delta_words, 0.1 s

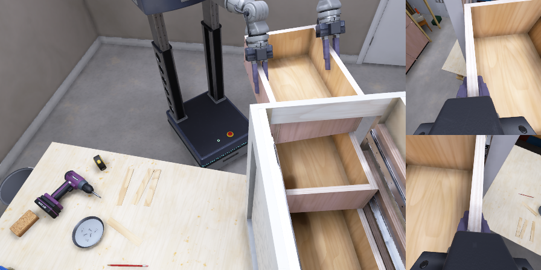R 131 696 721, 7 85 -52, -99 0 -13, 18. L 372 678 791, 8 78 -63, -99 0 -13, 18. Camera 1266, -7 79 61, 100 9 0

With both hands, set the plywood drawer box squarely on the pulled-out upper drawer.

R left 1 near 10 tipaway 0 close 18 L left 2 near 11 close 17
